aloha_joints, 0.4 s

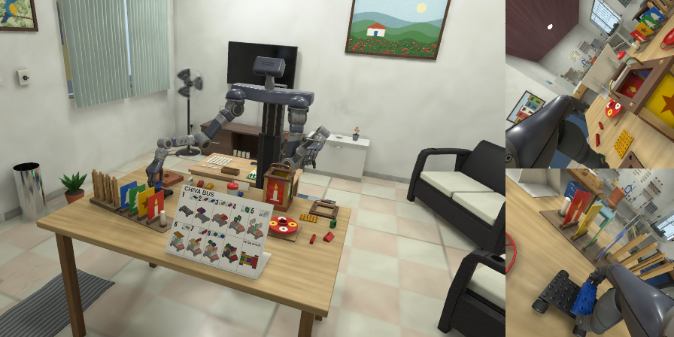R joints 42 49 -32 51 36 -60 -22, 635 -430 70, 0 0 -100, 100 2 0, 58, tips 15 11 125, 24 84 126, 6 84 126, -10 43 56, -22 42 50. L joints 23 9 48 134 56 -105 -58, 343 370 246, 46 15 -87, -87 28 -41, 96, tips 15 12 123, 21 -106 124, 4 -106 125, -13 -107 122, -28 -104 102. Torso joints 600. Base. Camera 2126 676 906, -88 -31 -37, -36 93 6
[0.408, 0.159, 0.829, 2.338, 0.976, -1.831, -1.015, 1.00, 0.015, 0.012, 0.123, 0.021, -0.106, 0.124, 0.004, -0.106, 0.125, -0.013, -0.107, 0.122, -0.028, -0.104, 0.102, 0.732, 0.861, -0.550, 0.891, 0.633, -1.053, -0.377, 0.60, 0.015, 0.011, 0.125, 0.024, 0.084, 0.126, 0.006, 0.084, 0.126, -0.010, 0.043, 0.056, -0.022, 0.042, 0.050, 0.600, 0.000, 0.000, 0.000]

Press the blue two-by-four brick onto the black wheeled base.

[0.409, 0.159, 0.829, 2.338, 0.976, -1.831, -1.015, 1.00, 0.015, 0.012, 0.123, 0.021, -0.106, 0.124, 0.004, -0.106, 0.125, -0.013, -0.107, 0.122, -0.028, -0.104, 0.102, 0.732, 0.848, -0.551, 0.896, 0.614, -1.041, -0.352, 0.45, 0.017, 0.036, 0.120, 0.023, 0.073, 0.125, 0.006, 0.072, 0.124, -0.010, 0.043, 0.056, -0.021, 0.042, 0.050, 0.600, 0.000, 0.000, 0.000]
